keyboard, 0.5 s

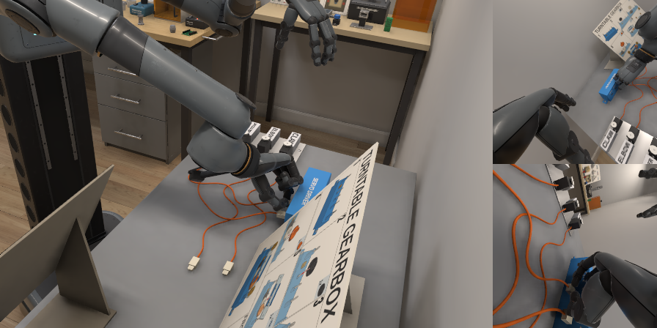R 129 533 686, 59 77 -24, 49 -11 86, 1, tips 17 33 108, 25 56 110, 6 45 63, -14 43 56. L 146 318 961, 0 100 0, -71 0 71, 96, tips 17 13 122, 29 -106 123, 6 -107 125, -18 -107 121. Base. Camera 564, 4 55 84, 100 -8 0

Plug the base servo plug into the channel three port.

R> d3 s4 i2 l1 x1
